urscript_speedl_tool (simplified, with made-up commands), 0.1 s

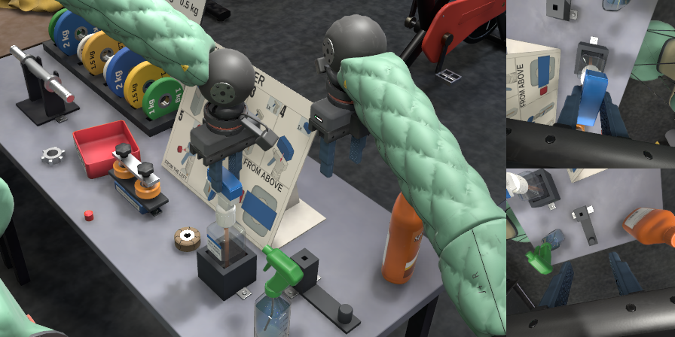R 148 698 860, 0 100 0, 82 0 58, 50. L -40 774 902, -2 100 2, -79 0 -62, 25. Camera 1028, 1 64 77, 100 -1 0

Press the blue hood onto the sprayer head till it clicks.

right: speedl(in_tool([0.000, 0.000, 0.000, 0.00, 0.00, 0.00]), a=5)
right: rq_move(139)
left: speedl(in_tool([0.002, -0.003, 0.035, -0.01, -0.01, -0.03]), a=5)
left: rq_move(255)
